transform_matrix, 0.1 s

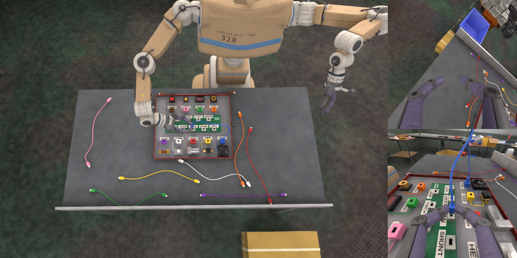R 461 -245 72, 1 88 -48, 100 1 3, 5, tips 0 -12 146, 0 10 146. L 464 350 282, 59 -2 -81, 53 -74 41, 28, tips 0 22 146, 0 -22 147. Base. Camera 968 -216 1437, -34 -1 -94, -1 100 0
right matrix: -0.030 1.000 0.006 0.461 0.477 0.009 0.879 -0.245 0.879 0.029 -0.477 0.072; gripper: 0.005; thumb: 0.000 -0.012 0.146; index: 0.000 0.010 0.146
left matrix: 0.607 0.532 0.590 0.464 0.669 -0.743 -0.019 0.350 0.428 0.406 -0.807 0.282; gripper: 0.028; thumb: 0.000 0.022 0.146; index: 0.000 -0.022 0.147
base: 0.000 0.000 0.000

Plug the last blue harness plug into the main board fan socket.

right matrix: -0.027 1.000 0.011 0.461 0.469 0.003 0.883 -0.243 0.883 0.029 -0.469 0.060; gripper: 0.000; thumb: 0.000 0.000 0.141; index: 0.000 -0.009 0.137
left matrix: 0.607 0.533 0.589 0.464 0.670 -0.742 -0.019 0.350 0.428 0.406 -0.808 0.282; gripper: 0.027
base: 0.000 0.000 -0.001
